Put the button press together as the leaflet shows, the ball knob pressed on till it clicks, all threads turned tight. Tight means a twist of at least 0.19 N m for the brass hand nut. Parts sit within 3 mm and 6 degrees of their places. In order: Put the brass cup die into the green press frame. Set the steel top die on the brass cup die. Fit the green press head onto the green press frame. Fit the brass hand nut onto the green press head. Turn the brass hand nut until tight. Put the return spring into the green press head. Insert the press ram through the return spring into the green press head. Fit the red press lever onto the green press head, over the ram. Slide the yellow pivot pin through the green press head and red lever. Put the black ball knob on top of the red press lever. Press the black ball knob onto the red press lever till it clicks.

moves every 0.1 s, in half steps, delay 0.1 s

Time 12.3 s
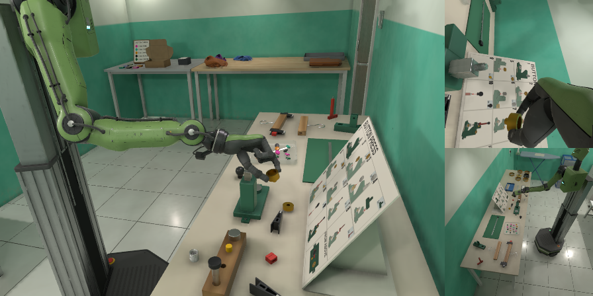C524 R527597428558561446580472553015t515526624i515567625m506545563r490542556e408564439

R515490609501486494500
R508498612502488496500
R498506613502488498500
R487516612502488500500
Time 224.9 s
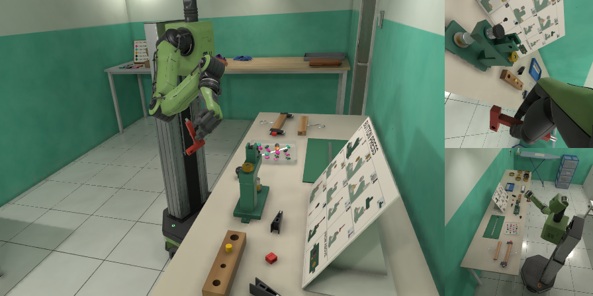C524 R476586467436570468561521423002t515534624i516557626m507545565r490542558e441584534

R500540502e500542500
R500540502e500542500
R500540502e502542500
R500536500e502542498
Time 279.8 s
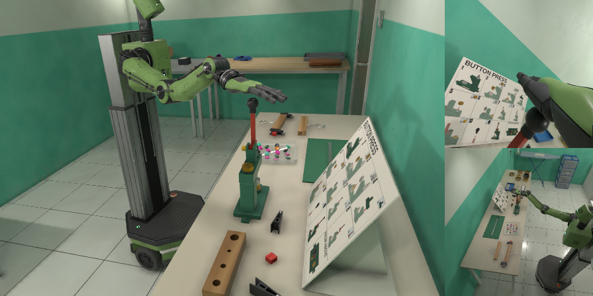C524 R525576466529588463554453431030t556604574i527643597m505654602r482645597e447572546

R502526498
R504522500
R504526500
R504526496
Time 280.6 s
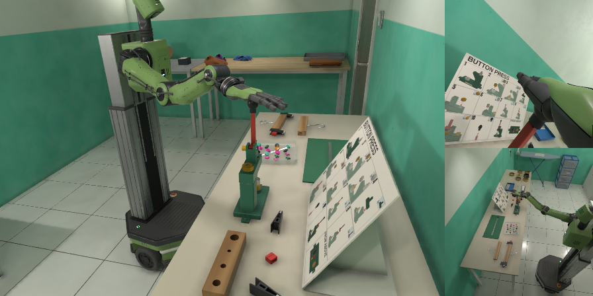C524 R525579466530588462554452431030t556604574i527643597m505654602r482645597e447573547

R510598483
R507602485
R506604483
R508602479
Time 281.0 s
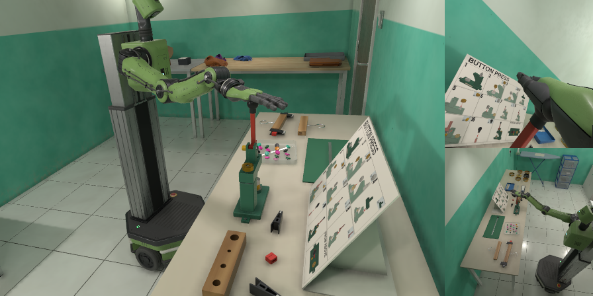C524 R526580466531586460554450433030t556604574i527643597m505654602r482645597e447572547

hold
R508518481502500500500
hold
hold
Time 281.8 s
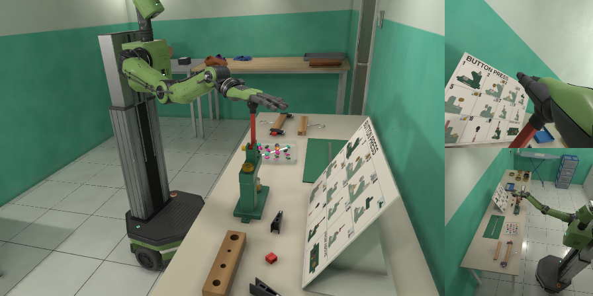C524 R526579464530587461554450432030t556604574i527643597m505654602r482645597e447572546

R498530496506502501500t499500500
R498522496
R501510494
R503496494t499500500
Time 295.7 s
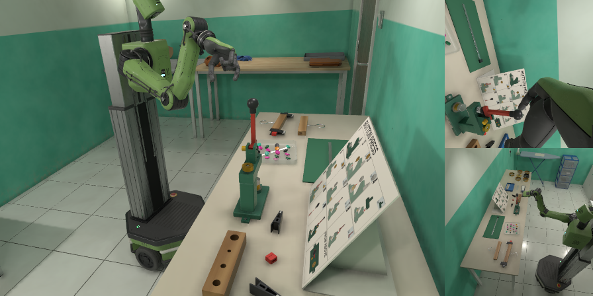C524 R499551501492571430599500488037t515511624i515583625m506544574r490540566e449578551

hold
hold
hold
hold
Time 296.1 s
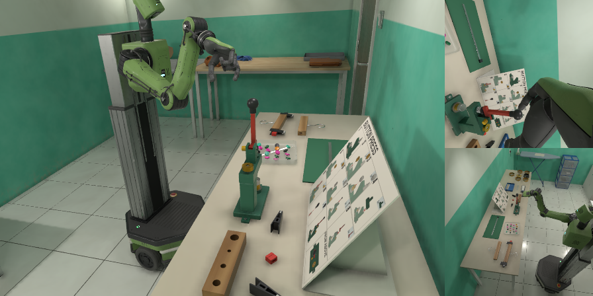C524 R499551501492571430599500488037t515511624i515583625m506544574r490540566e449578551

done
